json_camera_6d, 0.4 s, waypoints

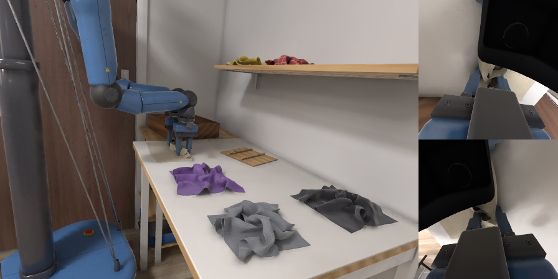R -112 53 1038, -12 96 24, 90 0 44, 35. L -164 22 1144, -11 96 24, -90 0 -44, 36. Base. Camera 336, 8 -96 -25
{"right": {"position": [-0.112, 0.053, 1.038], "rotation": [-0.421, -0.272, 0.865, 0.899, -0.001, 0.437], "gripper": 0.035}, "left": {"position": [-0.164, 0.022, 1.144], "rotation": [0.425, 0.264, -0.866, -0.898, 0.002, -0.440], "gripper": 0.036}, "base": [0.000, 0.000, 0.000]}

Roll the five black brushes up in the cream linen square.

{"right": {"position": [-0.116, 0.055, 1.037], "rotation": [-0.422, -0.269, 0.866, 0.899, -0.001, 0.438], "gripper": 0.029}, "left": {"position": [-0.170, 0.024, 1.142], "rotation": [0.425, 0.262, -0.866, -0.897, -0.004, -0.442], "gripper": 0.031}, "base": [0.000, 0.000, 0.000]}
